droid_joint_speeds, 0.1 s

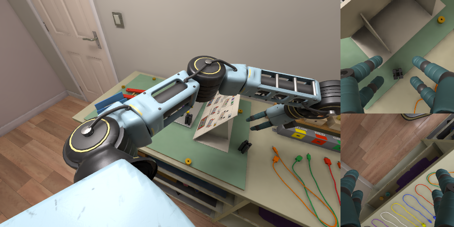R joints -25 119 30 108 115 -84 -46, 432 -340 274, 0 0 -100, 24 97 0, 112, tips 19 -66 131, 19 66 131, -19 66 131, -19 -66 131. L joints 97 14 -100 65 -102 102 36, 583 164 207, 10 46 -88, 98 -22 -1, 43, tips 19 30 131, 19 -30 131, -19 -30 131, -19 29 131. Torso joints 705. Base. Head 56 45. Camera 100 66 607, 39 59 -71, 83 -56 0

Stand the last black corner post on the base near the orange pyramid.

[0.00, 0.00, 0.00, 0.00, 0.00, 0.00, 0.00, 0.00, 0.000, 0.000, 0.000, 0.000, 0.000, 0.000, 0.000, 0.000, 0.000, 0.000, 0.000, 0.000, -0.40, -0.32, -0.18, -0.52, -0.15, -0.19, 0.37, 0.61, 0.000, 0.000, 0.000, 0.000, 0.000, 0.000, 0.000, 0.000, 0.000, 0.000, 0.000, 0.000, 0.000, 0.000, 0.000, 0.00, 0.00, 0.00]
